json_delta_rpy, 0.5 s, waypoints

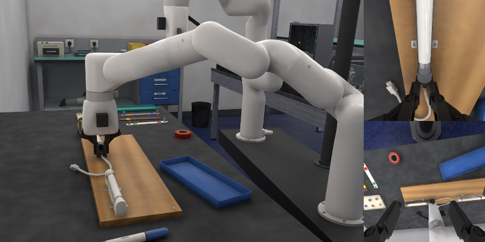R 462 -21 1115, 0 0 -100, 0 100 0, 89. L 690 38 847, 0 0 -100, -99 -12 0, 15. Camera 675 1119 1231, -20 -94 -27, -98 20 4

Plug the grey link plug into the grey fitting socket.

{"right": {"position": {"x": -0.1, "y": 0.3, "z": 0.0}}, "left": {"position": {"x": -0.5, "y": 3.8, "z": 1.1}, "rotation": {"roll": -0.2, "pitch": 0.0, "yaw": -0.1}, "grip": 0.34}}
